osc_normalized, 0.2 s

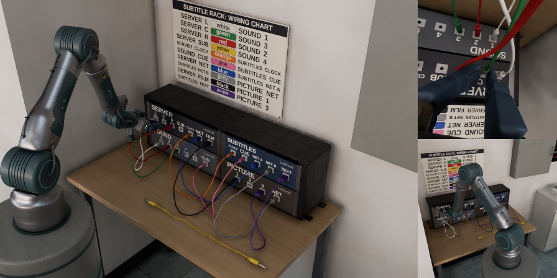R 704 39 179, 84 -7 -54, 18 97 15, 13. Base. Camera -738 -980 1170, 76 40 -52, 46 -89 -1

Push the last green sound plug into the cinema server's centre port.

[0.032, -0.013, -0.003, 0.000, 0.000, 0.000, 0.81, 0.000, 0.000, 0.000]
